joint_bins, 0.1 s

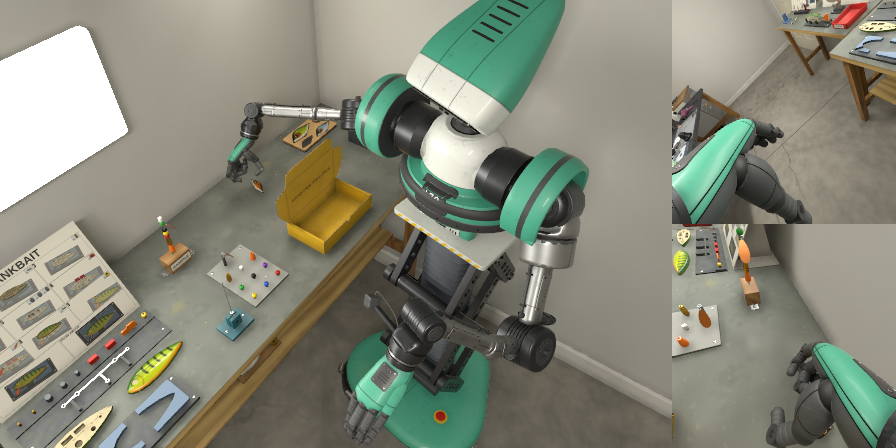R joints -37 42 60 72 85 -75 -20, 174 -658 103, 5 50 -86, 85 -47 -23, 28, tips 16 16 109, 16 74 108, 6 44 74, -10 40 66, -21 39 59. L joints 29 20 -13 116 18 -101 21, 498 195 281, 0 0 -100, -100 0 0, 96, tips 15 12 123, 21 -106 124, 4 -106 125, -13 -107 122, -28 -104 102. Torso joints 386. Base. Camera 811 474 1230, -45 -51 -73, -72 69 -4

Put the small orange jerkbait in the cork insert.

123 129 126 133 116 129 159 71 129 130 126 129 127 128 128 128 126 128 128 126 128 128 128 128 128 128 128 128 128 128 255 128 128 128 128 128 128 128 128 128 128 128 128 128 128 128 128 128 128 128
